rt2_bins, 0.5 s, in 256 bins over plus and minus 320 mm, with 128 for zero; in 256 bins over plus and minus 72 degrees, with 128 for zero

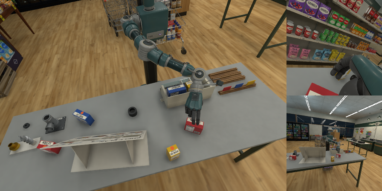R 793 45 940, 39 -3 -92, 74 -59 33, 51, tips 15 14 124, 24 79 125, 6 80 125, -10 40 66, -22 39 59. Base. Camera 1091 -235 1603, -63 5 -78, 22 97 -11

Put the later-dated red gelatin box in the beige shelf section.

0 128 127 118 128 127 127 86 128 125 128 128 131 128 128 131 128 128 128 128 128 128 128 128 128 128
